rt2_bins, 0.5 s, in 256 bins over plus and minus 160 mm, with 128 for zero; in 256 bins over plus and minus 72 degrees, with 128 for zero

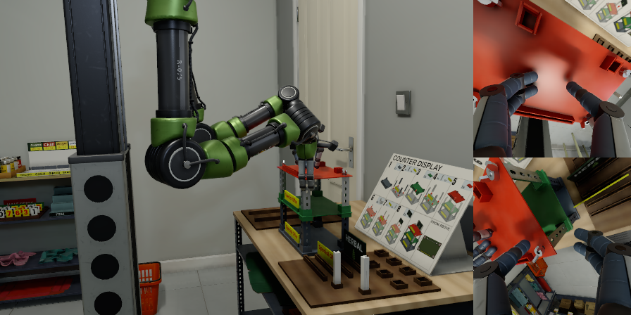R 441 34 244, 20 39 -90, -41 -80 -44, 65, tips 0 -42 145, 12 40 146, -12 40 147. L 499 178 259, 6 -15 -99, 34 -93 16, 42, tips 0 30 145, 12 -29 146, -12 -29 146. Base. Camera 23 -1069 474, 18 97 -14, 98 -19 -3

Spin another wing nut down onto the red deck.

0 128 121 127 128 128 129 123 128 128 128 128 128 128 128 128 128 128 128 128 128 128 128 149 128 128 128 128 127 128 128 128 129 128 128 128
